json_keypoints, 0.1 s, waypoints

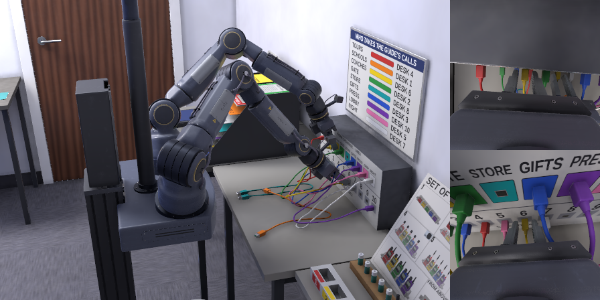R 635 -17 78, 75 0 -66, 0 -100 -1, 28. L 640 98 160, 41 -1 -91, 0 -100 1, 28. Base. Camera -92 -1559 938, 18 90 -40, 98 -21 -3
{"right": {"points": [544.7, -17.4, 156.8, 635.1, 7.1, 78.0, 635.1, -40.7, 77.7]}, "left": {"points": [591.1, 99.5, 268.9, 640.6, 74.2, 159.9, 640.4, 121.9, 159.2]}, "base": [0.0, 0.0, 0.000]}

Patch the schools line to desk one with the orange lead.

{"right": {"points": [537.2, -17.5, 163.4, 627.4, 6.8, 84.4, 627.4, -40.9, 84.2]}, "left": {"points": [593.1, 99.7, 269.4, 640.8, 74.2, 159.6, 640.6, 121.9, 158.8]}, "base": [0.0, -0.4, 0.000]}
